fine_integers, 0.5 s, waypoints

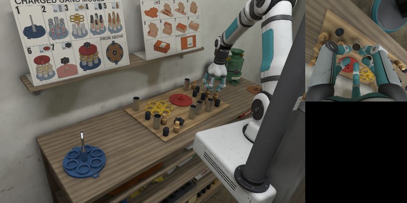R 544 -185 158, 0 0 -100, 8 100 0, 37, tips 0 -33 145, 23 -7 144, 14 19 144, -14 19 144, -23 -8 144. Base. Camera -305 629 723, 76 -40 -52, -42 -90 7
54441,-18536,15809,-1317,-31375,4,3747,0,-3275,14481,2264,-739,14365,1389,1923,14366,-1390,1923,14365,-2252,-753,14370,0,0,0

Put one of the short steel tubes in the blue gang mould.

54441,-18499,12596,-1318,-31373,-3,4750,0,-3173,14677,3038,-971,14717,1789,2523,14666,-1880,2567,14651,-3048,-977,14672,-7,-13,0
